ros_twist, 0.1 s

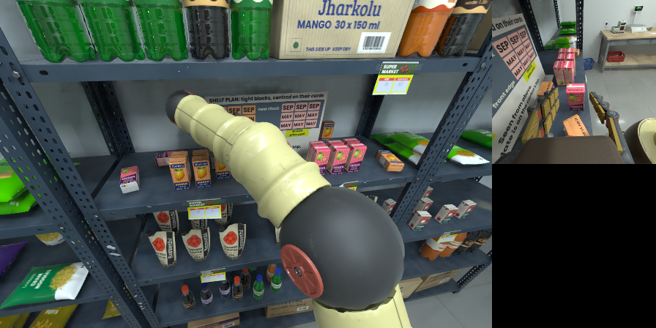R 560 3 116, 4 -86 -51, -100 -4 -2, 68. Base. Head -10 32. Camera 63 179 397, 83 -15 -53, -17 -98 0

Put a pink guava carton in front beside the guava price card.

twist: {linear: {x: 0.000, y: -0.079, z: -0.069}, angular: {x: 0.20, y: 0.01, z: -0.13}}
gripper: {position: 0.068}
cmd_vel: {linear: {x: 0.000, y: 0.000}, angular: {z: 0.00}}
head: {pan: 0.00, tilt: 0.00}
